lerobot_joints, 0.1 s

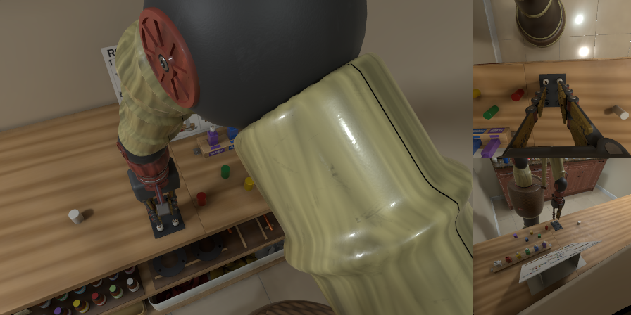R joints -58 10 41 100 0 29 15, 283 407 81, 0 0 -100, -68 73 0, 27. Torso joints 302. Base. Camera 11 172 796, 55 14 -82, 33 -94 6
{"j1.pos": -58.1, "j2.pos": 9.9, "j3.pos": 41.0, "j4.pos": 100.0, "j5.pos": -0.2, "j6.pos": 28.9, "j7.pos": 15.3, "grip.pos": 21, "t1.pos": 301.7, "forward.pos": 0.0, "left.pos": 0.0, "turn_left.pos": 0.0}

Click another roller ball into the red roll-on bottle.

{"j1.pos": -60.3, "j2.pos": 10.9, "j3.pos": 42.0, "j4.pos": 100.0, "j5.pos": 1.2, "j6.pos": 26.9, "j7.pos": 16.1, "grip.pos": 21, "t1.pos": 301.7, "forward.pos": 0.1, "left.pos": 0.0, "turn_left.pos": 0.0}
